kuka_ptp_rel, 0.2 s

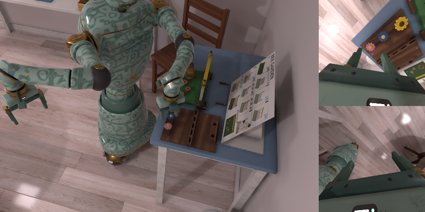R joints 114 10 70 113 27 126 9, 241 -567 227, 0 0 -100, 0 -100 0, 110. L joints 102 -15 -82 47 126 -118 -100, 548 -106 121, -1 0 -100, 37 93 0, 56. Torso joints 245. Base. Camera 1044 -649 1038, -47 45 -76, 67 74 3

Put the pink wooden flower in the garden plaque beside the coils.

R: PTP_REL {A1 -0.02, A2 0.20, A3 0.09, A4 -0.16, A5 0.09, A6 0.00, A7 -0.01}
L: PTP_REL {A1 -1.69, A2 -1.43, A3 -0.09, A4 -2.46, A5 -2.53, A6 1.84, A7 -1.78}
